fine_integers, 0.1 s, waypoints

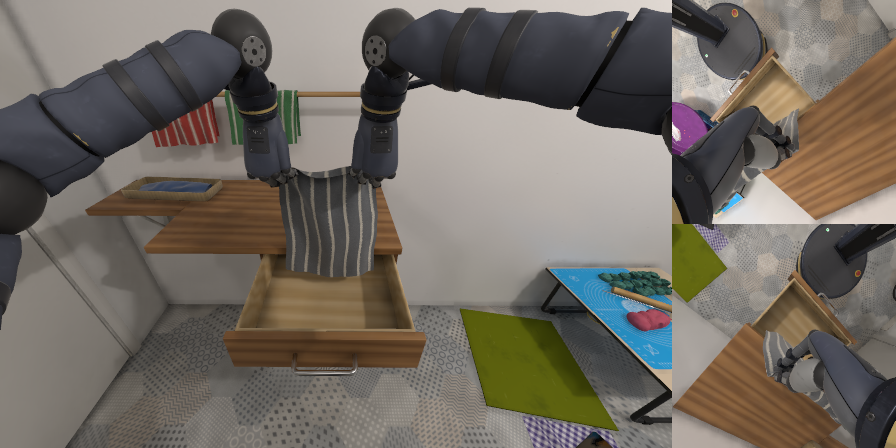R 620 -76 1033, 79 7 -61, -61 -5 -79, 0, tips 14 40 125, 22 50 126, 8 51 126, -12 47 122, -28 49 110. L 620 126 1033, 79 -8 -61, 61 -6 79, 0, tips 13 -41 125, 22 -47 125, 3 -48 126, -12 -47 122, -28 -49 109. Base. Head 0 33. Camera 139 0 1218, 84 0 -54, 0 -100 0
61965,-7607,103329,-17330,15968,-7809,0,1440,3975,12517,2248,4986,12555,838,5078,12551,-1234,4736,12177,-2789,4874,10956,62036,12597,103261,17431,15830,7725,0,1271,-4098,12451,2172,-4683,12453,325,-4822,12560,-1247,-4674,12196,-2776,-4918,10913,0,0,0,11,5751

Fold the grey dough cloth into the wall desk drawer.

61952,-7607,103345,-17309,15942,-7838,0,1938,7808,10481,1830,2955,11539,524,3941,11942,-1232,4723,12173,-2780,4871,10957,62082,12528,103349,17418,15806,7767,15,1981,-7611,10537,1815,-2866,11529,494,-3802,12005,-1247,-4669,12196,-2769,-4973,10909,-2,0,0,-55,5759
